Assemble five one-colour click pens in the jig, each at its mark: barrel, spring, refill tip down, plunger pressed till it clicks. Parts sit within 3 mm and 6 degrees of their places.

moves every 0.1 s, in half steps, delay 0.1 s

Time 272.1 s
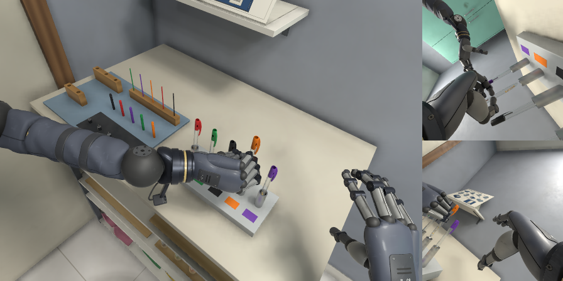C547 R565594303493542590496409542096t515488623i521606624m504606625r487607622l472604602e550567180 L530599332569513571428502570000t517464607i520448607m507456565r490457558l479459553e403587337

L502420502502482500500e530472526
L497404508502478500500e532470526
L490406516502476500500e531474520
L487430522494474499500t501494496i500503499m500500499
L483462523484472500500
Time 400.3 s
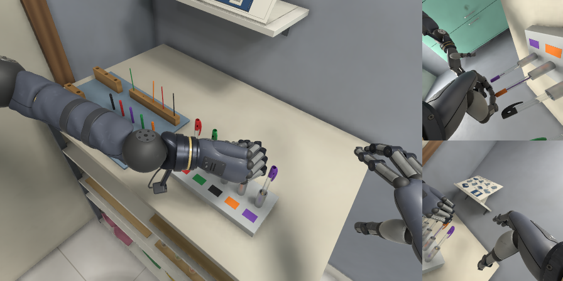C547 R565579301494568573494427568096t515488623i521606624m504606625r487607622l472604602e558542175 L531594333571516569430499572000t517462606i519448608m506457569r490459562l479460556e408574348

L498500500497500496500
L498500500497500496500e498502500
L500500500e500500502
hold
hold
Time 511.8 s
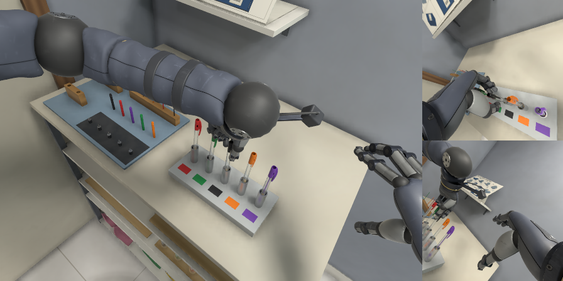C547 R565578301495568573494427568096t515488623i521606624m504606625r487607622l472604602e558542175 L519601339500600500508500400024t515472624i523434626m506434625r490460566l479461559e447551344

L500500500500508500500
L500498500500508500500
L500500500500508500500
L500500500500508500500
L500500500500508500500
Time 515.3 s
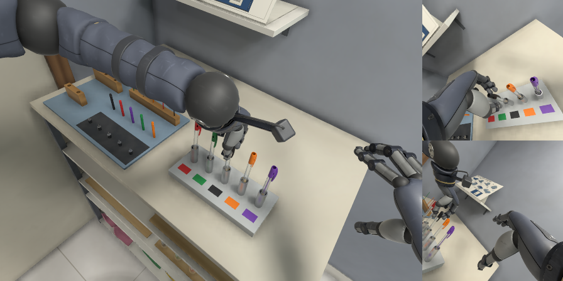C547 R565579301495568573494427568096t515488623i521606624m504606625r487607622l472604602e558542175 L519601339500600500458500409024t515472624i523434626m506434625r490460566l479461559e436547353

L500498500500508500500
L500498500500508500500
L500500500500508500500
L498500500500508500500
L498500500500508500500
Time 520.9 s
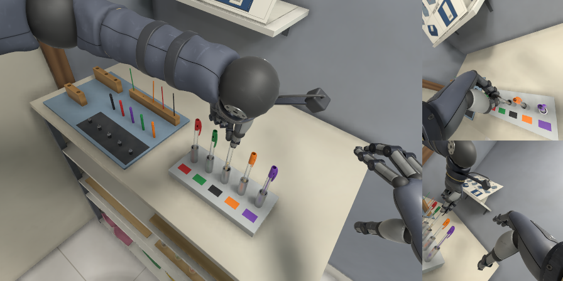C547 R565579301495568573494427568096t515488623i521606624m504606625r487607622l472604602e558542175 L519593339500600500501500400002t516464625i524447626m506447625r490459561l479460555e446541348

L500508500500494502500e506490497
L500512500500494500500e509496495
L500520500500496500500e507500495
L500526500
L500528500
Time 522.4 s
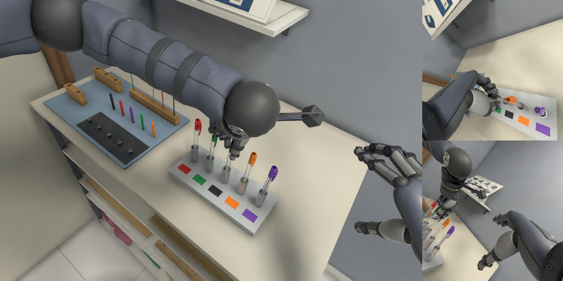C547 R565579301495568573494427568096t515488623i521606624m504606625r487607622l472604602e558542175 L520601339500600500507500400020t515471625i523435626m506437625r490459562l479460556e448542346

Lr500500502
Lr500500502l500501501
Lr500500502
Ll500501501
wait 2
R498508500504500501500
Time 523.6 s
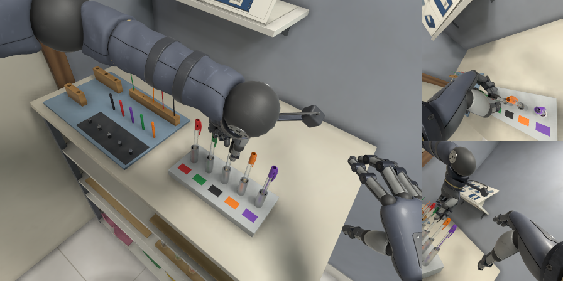C547 R565586302494556583496417556096t515488623i521606624m504606625r487607622l472604602e555553176 L520601339500600500507500400024t515473625i523433625m506434625r490459566l478461559e448542346

R501540504523500503500e483552521
R498528502514500502500
R498514500508500501500
R500504500502500500500
hold
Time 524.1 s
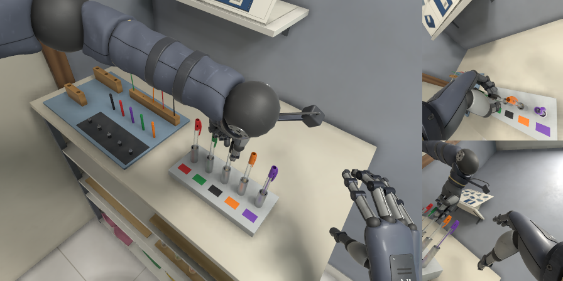C547 R565594303493542590497409542096t515488623i521606624m504606625r487607622l472604602e551566180 L520601339500600500507500400024t515473625i523433625m506434625r490459566l478461559e448542346

hold
R498500500 L500490500
L500478500
L500462500
L498448500e503468506
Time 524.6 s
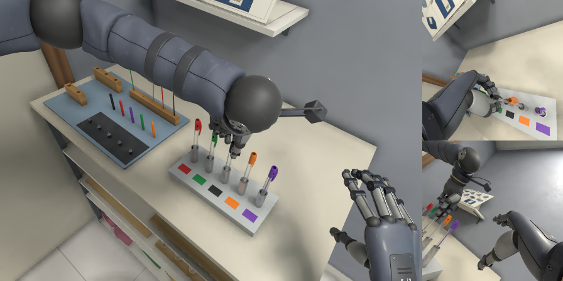C547 R565594303493543590497410542096t515488623i521606624m504606625r487607622l472604602e551566180 L520598339500600500507500400024t515473625i523433625m506434625r490459566l478461559e448541346

L498442500e501454508
L500444500e503446506
L500458500e506456501
L500472500e500468502
L500486500e502484500
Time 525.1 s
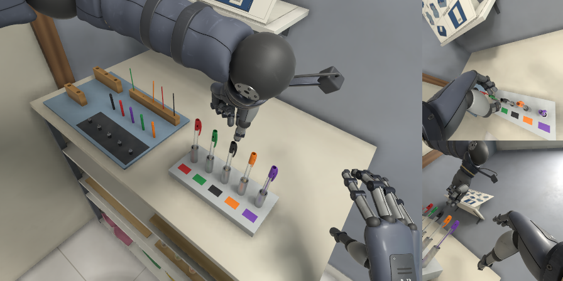C547 R565594303493543590497410542096t515488623i521606624m504606625r487607622l472604602e551566180 L520585339500600500507500400024t515473625i523433625m506434625r490459566l478461559e449530348

L500494500e500494500
Le500500500
hold
hold
hold
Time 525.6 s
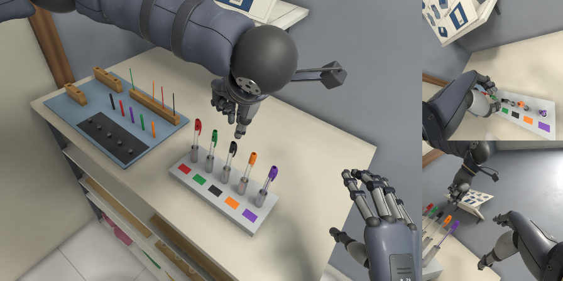C547 R565594303493543590497410542096t515488623i521606624m504606625r487607622l472604602e551566180 L520583339500600500507500400024t515473625i523433625m506434625r490459566l478461559e449528348

Lt500504501i500494502m500503498
Lt499516502i498482503m499516486
Lt500529501i497472501m499523467
Lt500532497i493470496m500517457
Lt500523496i494480495m501506470
Lt500511497m501501486
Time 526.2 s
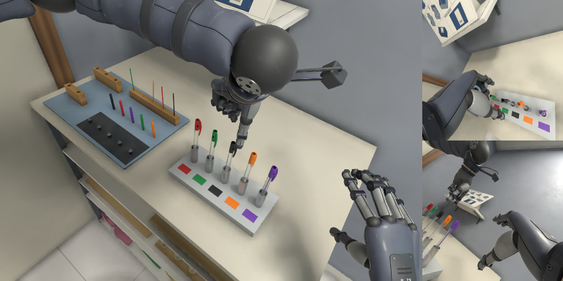C547 R565594303493543590497410542096t515488623i521606624m504606625r487607622l472604602e551566180 L520583339500600500507500400061t515505625i518400626m506458584r490459566l478461559e449528348

Lm500500495
Li499499500m500499496
hold
hold
L500488500t500488501i500512502e502478500
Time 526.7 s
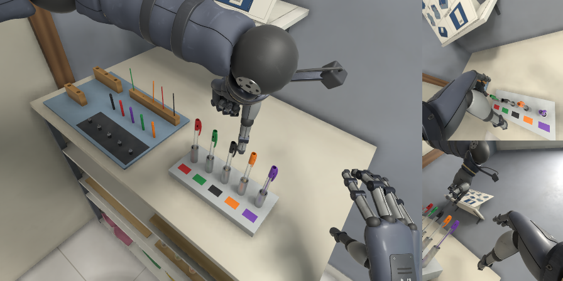C547 R565594303493543590497410542096t515488623i521606624m504606625r487607622l472604602e551566180 L520583339500600500507500400072t515512623i515394624m506456575r490459566l478461559e449528348

Re500500500 L500472500t500484501e502458500
L500452500t500486498i500512500e498456500
L498442500t500490493i500511491e498448498
L498448500t501489485i500512486e497446496
L500464500t501490485i501511484e497462496
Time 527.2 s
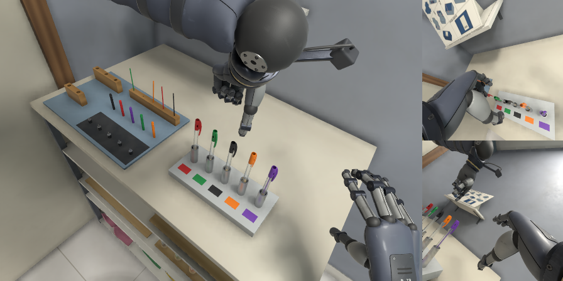C547 R565594303493543590497410542096t515488623i521606624m504606625r487607622l472604602e551566180 L520575339500600500507500400044t515494622i515412623m506456575r490459566l478461559e449518348

L500482500t501489490i501510491
Lt501489495i501510496
Lt501490498
Lt501492500i501505500
Lt500497500
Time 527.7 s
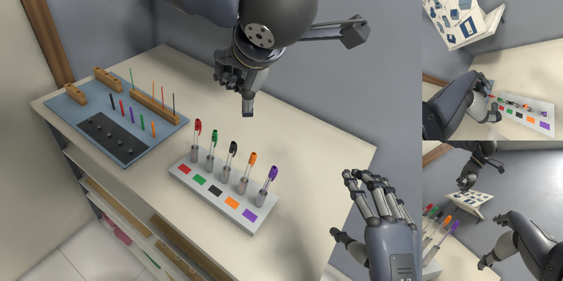C547 R565594303493543590497410542096t515488623i521606624m504606625r487607622l472604602e551566180 L520570339500600500507500400018t517476606i517429608m506456575r490459566l478461559e449513347

Lt500501499i501506498m500500498r500500499
L500504502500506502500t500502500i500503500m500500499r499500500
L503510506502516502500t500499500i500501500m500500501e493510507
L503516510505526503500t501494498i501506498m500500499r500500499l501500499e490522512
L504522512507534505500t500499500i500501500m500500501r500500501l501500501e486526514
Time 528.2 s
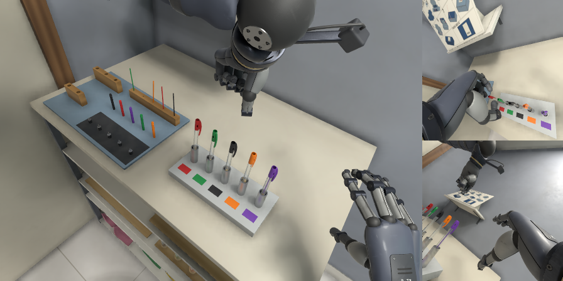C547 R565594303493543590497410542096t515488623i521606624m504606625r487607622l472604602e551566180 L520571340499600501499501400012t517473606i518434607m506457574r490460566l478461559e447515348

L504526512511544506500i500499501r500500501e480530517
L504528512515552508500t500501501l500500501e475536520
L504528512520558509500e473540520
Re500500502 L504528512524564513500e467544521
L501526508528570514500e461550522
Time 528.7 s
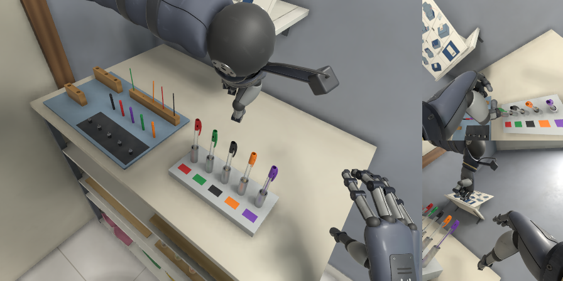C547 R565594303493543590497410542096t515488623i521606624m504606625r487607622l472604602e551566180 L521577343495599514460511409011t517471606i518435608m506457574r490460566l479461560e443523352

L501522504534572513500e459550520
L498518500542574514500e454552519
L495512497549574515500e454554515
L495504491554570512500e449554514
L492496485558566510500e449552510
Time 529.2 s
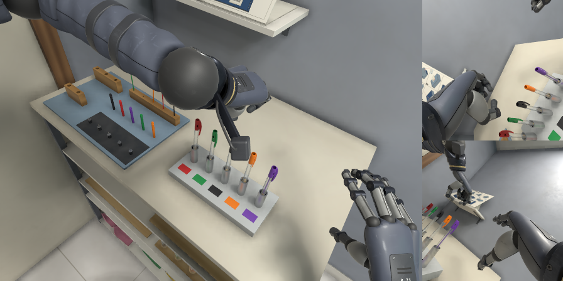C547 R565594303493543590497410542096t515488623i521606624m504606625r487607622l472604602e551566180 L522582346502587549411524461010t518471606i518435608m506457574r490460566l479461560e431536357

L489490481560562509500e447548508
L487482478562556507500e448542506
L486478476561548505500e452540503
L484474474559542503500e456534500
L484472472557534502500e460530500
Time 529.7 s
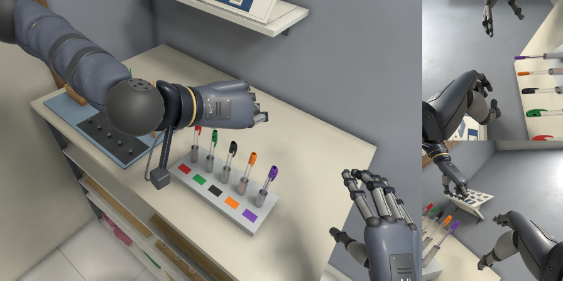C547 R565594303493543590497410542096t515488623i521606624m504606625r487607622l472604602e551566180 L520578341533551579406520526010t518471606i518435608m506457574r490460566l479461560e418548359

L484472474550528499500e465526497
L484476476542522498500e469520498
L485480482532516499500e476514500
L490486487522510499500e484510498
L495490493514506498500e492504499
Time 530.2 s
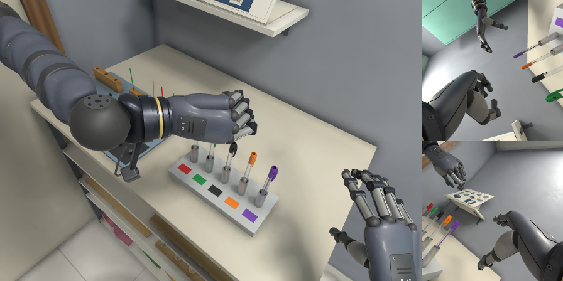C547 R565594303493543590497410542096t515488623i521606624m504606625r487607622l472604602e551566180 L516569335553516583415503553010t518471606i518435608m506457574r490460566l479461560e410554359

Le496504499
hold
hold
hold
L500514500
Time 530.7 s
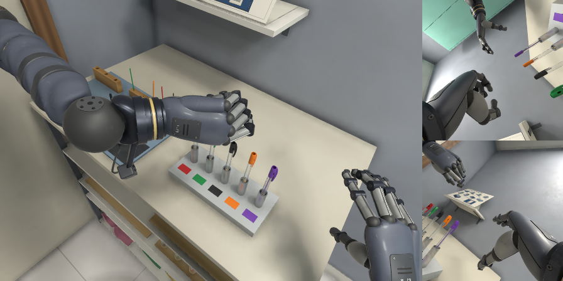C547 R565594303493543590497410542096t515488623i521606624m504606625r487607622l472604602e551566180 L516568334555510583417500556010t518471606i518435608m506457574r490460566l479461560e408555359

L500530500
L500550498
L498564498e494530487
L498574498
L500572500
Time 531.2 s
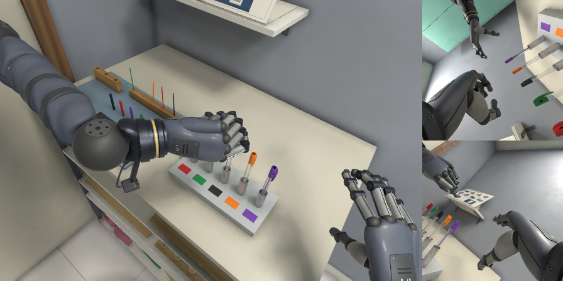C547 R565594303493543590497410542096t515488623i521606624m504606625r487607622l472604602e551566180 L516582334555510583417500556010t518471606i518435608m506457574r490460566l479461560e407563356

L500558500
L498538498
L498518498
hold
hold
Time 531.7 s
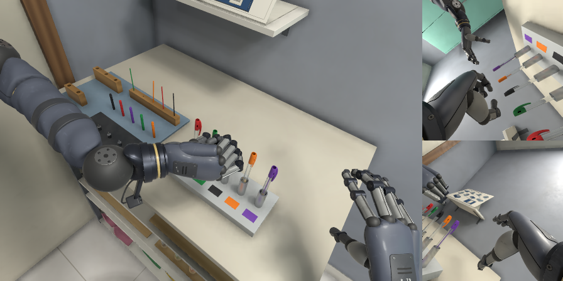C547 R565594303493543590497410542096t515488623i521606624m504606625r487607622l472604602e551566180 L516591334555510583417500556010t518471606i518435608m506457574r490460566l479461560e405568353

Li500501500
Lt500497499i500503499m500500499r500500499l500500499
Lt500499500i500501500m500500499l501500500
Lt500497500i500503499l500500499
Lt500500501i500500501m500500501l500500501
Li500500501
Li500499500r500500501
L500502500
L500512500
L500526500l500500499
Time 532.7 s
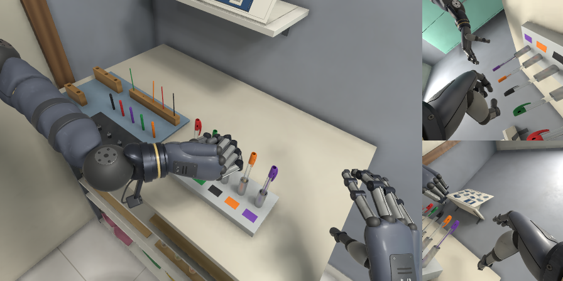C547 R565594303493543590497410542096t515488623i521606624m504606625r487607622l472604602e551566180 L516591334555510583417500556008t518470607i518436608m506457574r490460566l478461560e405568353

L500546500e503516490
L500562500
L500568500500500502500l501500500
L500566500
L500552500
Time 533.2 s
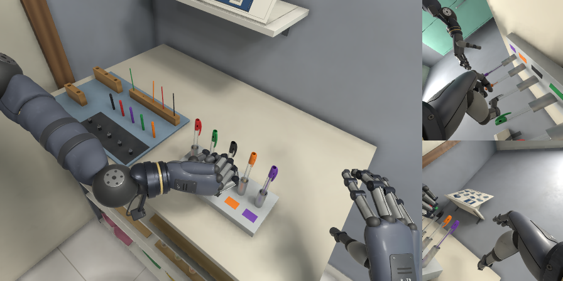C547 R565594303493543590497410543096t515488623i521606624m504606625r487607622l472604602e551566180 L516607334555511583417499556008t518470607i518436608m506457574r490460566l479461560e405574348

L498536500
L500518500
L500506500
hold
hold
L505498505
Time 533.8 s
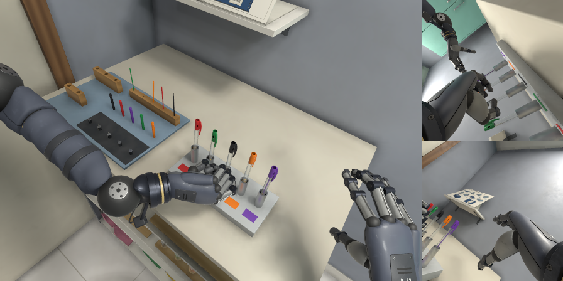C547 R565594303493543590497410542096t515488623i521606624m504606625r487607622l472604602e551566180 L516612334555511583417499556008t518470607i518436608m506457574r490460566l479461560e405577347

L510498515e509492505
L516498524e513490506
L520500527498500498500e513490506
L518500524
L513498518
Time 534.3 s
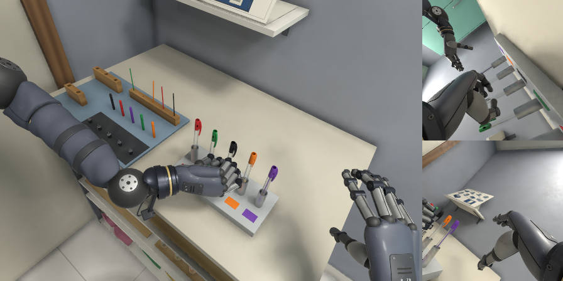C547 R565594303493543590497410542096t515488623i521606624m504606625r487607622l472604602e551566180 L520612339555511583417501555008t518470607i518436608m506457574r490460566l479461560e408575348

L506498511
hold
hold
Lt500496500i500504500
Lt500495500i500505500
Li500505500
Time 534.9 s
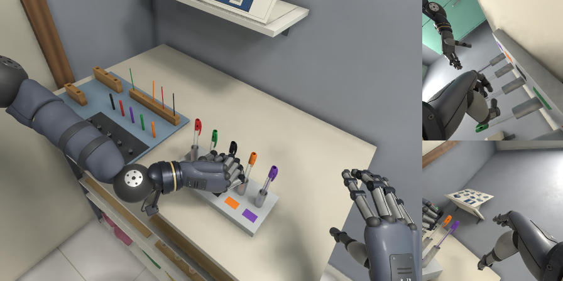C547 R565594303493543590497410542096t515488623i521606624m504606625r487607622l472604602e551566180 L521612341555511583417501556007t518469607i518437608m506457574r490460566l479461560e408574348

Li501505500
Li501505500
Lt500499500i501505500
Lt500498500i500505500
Lt500500499i500501499m500500499r500500499
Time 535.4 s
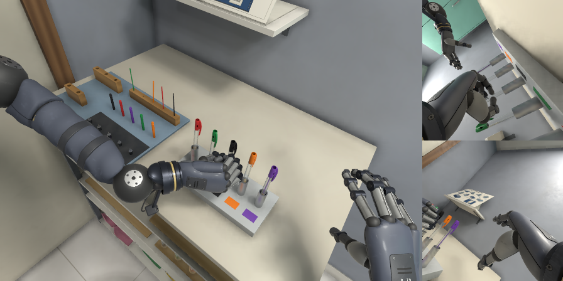C547 R565594303493543590497410542096t515488623i521606624m504606625r487607622l472604602e551566180 L521612341555511583417501556000t517465607i519444608m506457574r490460566l479461560e408574348

Lt500498497i500502497m500500497r500500497l500500498
hold
Lt501496499i501504499m500500497r500500497l501500497
Lm500500497r500500497
Lm500500497r500500497l501499498
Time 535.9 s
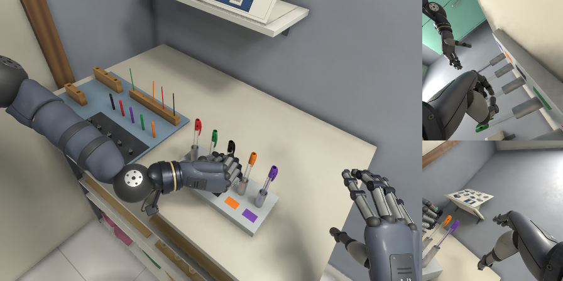C547 R565594303493543590497410542096t515488623i521606624m504606625r487607622l472604602e551566180 L521612341555511583417501556000t517464605i519446607m506457571r490460563l479461557e408574348

Li500504498m500500497r500500497l500500498
hold
L500498500m500500497r500499497l500499498
L500486500
L500470500
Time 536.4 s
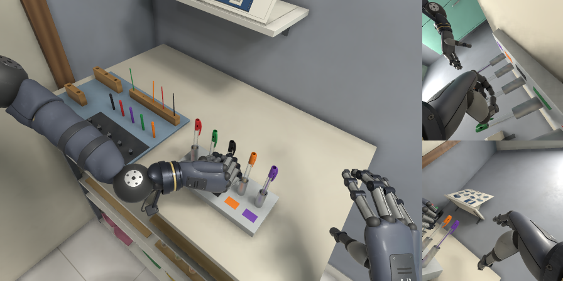C547 R565594303493543590497410542096t515488623i521606624m504606625r487607622l472604602e551566180 L521611341555511583417501556000t518464606i519447608m506456566r490459559l479460554e408574348

L500458500m500499498r500499499l500499499
L500452498
L500454498
L500464500
L500480500
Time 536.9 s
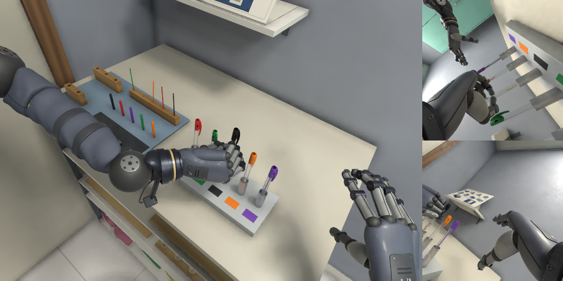C547 R565594303493543590497410542096t515488623i521606624m504606625r487607622l472604602e551566180 L521601341555511583417501556000t518464606i519446608m506456564r490458558l478459552e407570351

Le505492505
hold
L500500500
L500498500
L500484500
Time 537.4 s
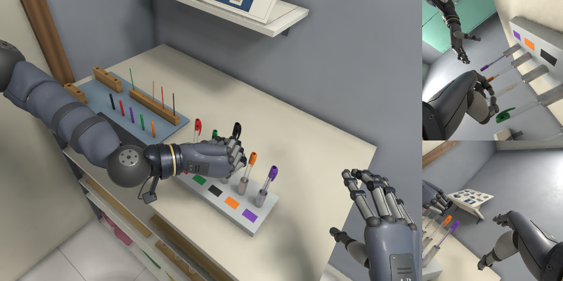C547 R565594303493543590497410542096t515488623i521606624m504606625r487607622l472604602e551566180 L521599341555511583417501556000t518464606i519446608m506455564r490458558l478459552e407568352

L500466500
L500442500502500500500
L498422502e503458522
L492410511500498500500e496448527
L483414521498494500500e489450524
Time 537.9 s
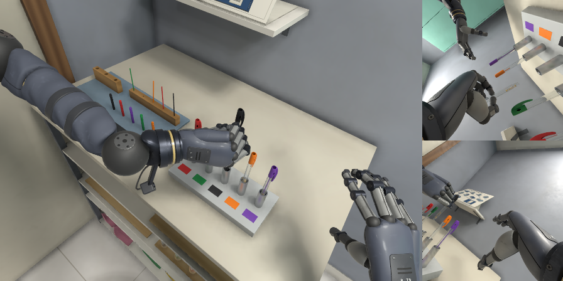C547 R565594303493543590497410542096t515488623i521606624m504606625r487607622l472604602e551566180 L521587341555510583417500556000t518464606i519446608m506455564r490458558l478459552e408563355

L481442523490484499500e496472513
L483470523482474499500e510494501
L485488522478470499500e516506496
L482492527478468499500e514508496
L476494532480468499500e508508497
